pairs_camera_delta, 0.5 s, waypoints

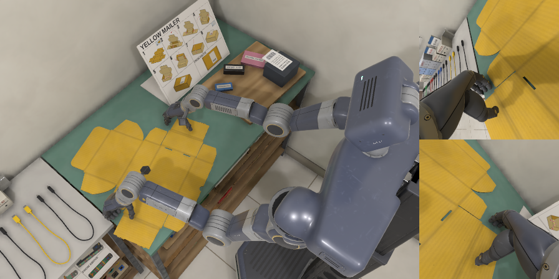R -130 -59 1499, 10 55 83, -92 -26 29, 90, tips 15 -6 125, 21 100 125, 4 97 125, -12 100 122, -28 100 105. L -308 269 1290, 12 76 64, 90 18 -39, 45, tips 15 -17 124, 21 -76 125, 4 -77 125, -12 -78 122, -28 -80 110. Base. Camera 2039, 0 -53 -85

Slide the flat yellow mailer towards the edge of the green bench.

R: position x=+49 y=+13 z=-7 rotation rx=-0.5 ry=+2.2 rz=+1.9 grip=+2 thumb thumb_x=+0 thumb_y=+0 thumb_z=-1 middle middle_x=-1 middle_y=+4 middle_z=+1 ring ring_x=+0 ring_y=+0 ring_z=+0 little little_x=+0 little_y=+0 little_z=+0 | L: position x=+33 y=-7 z=+7 rotation rx=-0.1 ry=+2.0 rz=+2.6 grip=+1 thumb thumb_x=+0 thumb_y=+0 thumb_z=+0 index index_x=+0 index_y=-1 index_z=+0 middle middle_x=+0 middle_y=+1 middle_z=+0 ring ring_x=+0 ring_y=+0 ring_z=+0 little little_x=+0 little_y=-1 little_z=+0
